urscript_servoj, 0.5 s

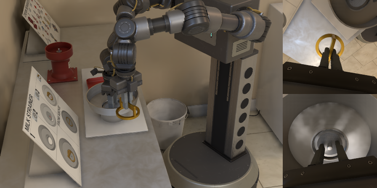R joints 103 -16 -129 50 -64 36 -146, 620 13 64, 0 0 -100, -81 -58 0, 32. L joints 114 4 -133 52 -72 44 49, 669 197 176, 0 0 -100, -100 -6 0, 8. Torso joints 653. Base. Camera 1366 1264 1006, -49 -69 -53, -81 59 -2
servoj([1.7980, -0.2726, -2.2446, 0.8652, -1.1125, 0.6303, -2.5536]) # right
rq_move(182) # right
servoj([1.9866, 0.0741, -2.3236, 0.9080, -1.2565, 0.7617, 0.8511]) # left
rq_move(238) # left
set_torso([0.653])
set_base([0.000, 0.000, 0.0000])

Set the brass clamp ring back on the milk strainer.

servoj([1.8272, -0.2691, -2.2378, 0.8760, -1.1252, 0.6477, -2.5549]) # right
servoj([1.9903, 0.0753, -2.3204, 0.9127, -1.2586, 0.7598, 0.8531]) # left
rq_move(255) # left
